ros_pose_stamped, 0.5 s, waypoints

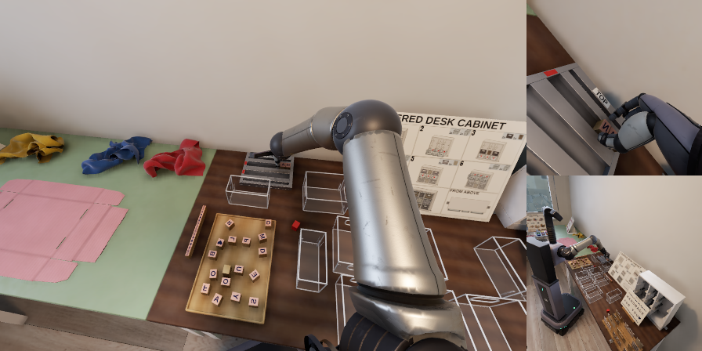R 631 -270 41, 3 -2 -100, 89 -46 3, 15, tips 12 20 104, 12 59 106, 6 38 53, -9 36 47. Base. Head -20 49. Camera 125 -28 611, 62 -22 -76, -34 -94 0
pose: {position: {x: 0.6314, y: -0.2699, z: 0.0407}, orientation: {x: 0.853, y: 0.521, z: 0.007, w: 0.016}}
gripper: {position: 0.0154}
thumb: {thumb_x: 0.0122, thumb_y: 0.0204, thumb_z: 0.1042}
index: {index_x: 0.0123, index_y: 0.0590, index_z: 0.1058}
middle: {middle_x: 0.0059, middle_y: 0.0378, middle_z: 0.0530}
ring: {ring_x: -0.0086, ring_y: 0.0357, ring_z: 0.0467}
base: {forward: 0.0000, left: 0.0000, turn_left: 0.000}
head: {pan: -0.349, tilt: 0.856}

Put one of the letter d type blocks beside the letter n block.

pose: {position: {x: 0.5689, y: -0.2350, z: 0.1178}, orientation: {x: 0.735, y: 0.678, z: 0.012, w: 0.014}}
gripper: {position: 0.0176}
thumb: {thumb_x: 0.0121, thumb_y: 0.0192, thumb_z: 0.1042}
index: {index_x: 0.0124, index_y: 0.0601, index_z: 0.1057}
middle: {middle_x: 0.0057, middle_y: 0.0368, middle_z: 0.0597}
ring: {ring_x: -0.0085, ring_y: 0.0338, ring_z: 0.0546}
base: {forward: 0.0000, left: 0.0001, turn_left: 0.000}
head: {pan: -0.346, tilt: 0.855}
